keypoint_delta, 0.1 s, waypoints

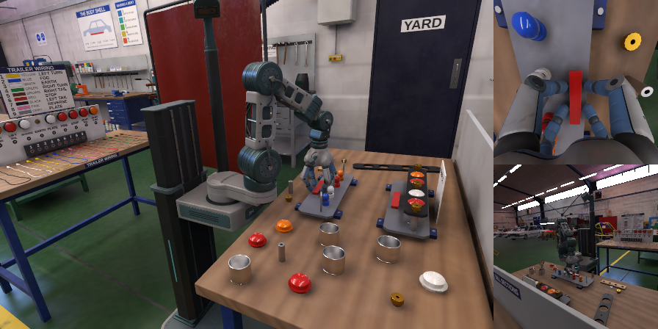R 248 485 1015, 0 100 0, -28 0 96, 46, tips 0 -32 157, 33 0 157, 0 33 157, -33 0 157. Base. Camera 524, -2 35 94, 100 7 0

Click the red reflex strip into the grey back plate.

R501491499500500492498500507t500495501i504500501m500504501r496500501 B500500500
